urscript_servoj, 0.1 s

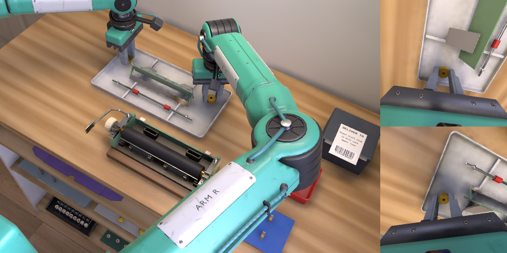R joints 94 20 -108 67 -80 76 -169, 722 -122 29, -1 0 -100, -57 82 0, 23. L joints 85 25 -91 70 87 -85 141, 719 148 29, 0 0 -100, -100 -9 0, 23. Torso joints 563. Base. Camera 102 -382 812, 52 27 -81, 51 -86 5
servoj([1.6442, 0.3446, -1.8825, 1.1771, -1.3912, 1.3345, -2.9521]) # right
rq_move(201) # right
servoj([1.4848, 0.4300, -1.5856, 1.2239, 1.5120, -1.4900, 2.4569]) # left
rq_move(201) # left
set_torso([0.563])
set_base([0.000, 0.000, 0.0000])

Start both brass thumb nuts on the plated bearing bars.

servoj([1.6932, 0.3568, -1.8591, 1.1963, -1.3700, 1.3859, -2.9478]) # right
rq_move(255) # right
servoj([1.5316, 0.4367, -1.5547, 1.2417, 1.5346, -1.5519, 2.4650]) # left
rq_move(255) # left
set_base([0.000, 0.000, -0.0001])
